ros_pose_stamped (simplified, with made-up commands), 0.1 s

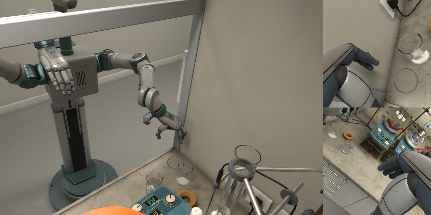R 488 -141 1287, 0 0 -100, 98 18 0, 93, tips 15 -10 122, 21 103 119, 4 105 123, -13 105 119, -28 101 98. L 714 206 1043, -5 5 -100, -67 -74 0, 81, tips 15 1 122, 24 -95 122, 6 -95 123, -8 -31 78, -18 -32 70. Camera 1311 -324 1784, -64 50 -59, 56 82 8
right_pose: {position: {x: 0.4884, y: -0.1408, z: 1.2874}, orientation: {x: 0.640, y: 0.769, z: 0.000, w: 0.000}}
right_gripper: {position: 0.0931}
right_thumb: {thumb_x: 0.0148, thumb_y: -0.0097, thumb_z: 0.1220}
right_index: {index_x: 0.0213, index_y: 0.1034, index_z: 0.1191}
right_middle: {middle_x: 0.0039, middle_y: 0.1051, middle_z: 0.1229}
right_ring: {ring_x: -0.0126, ring_y: 0.1054, ring_z: 0.1195}
right_little: {little_x: -0.0284, little_y: 0.1015, little_z: 0.0984}
left_pose: {position: {x: 0.7138, y: 0.2059, z: 1.0433}, orientation: {x: -0.933, y: 0.358, z: 0.033, w: 0.014}}
left_gripper: {position: 0.0808}
left_thumb: {thumb_x: 0.0146, thumb_y: 0.0006, thumb_z: 0.1221}
left_index: {index_x: 0.0237, index_y: -0.0951, index_z: 0.1216}
left_middle: {middle_x: 0.0060, middle_y: -0.0952, middle_z: 0.1229}
left_ring: {ring_x: -0.0085, ring_y: -0.0313, ring_z: 0.0785}
left_little: {little_x: -0.0182, little_y: -0.0321, little_z: 0.0703}

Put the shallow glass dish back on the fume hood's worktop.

finished: true
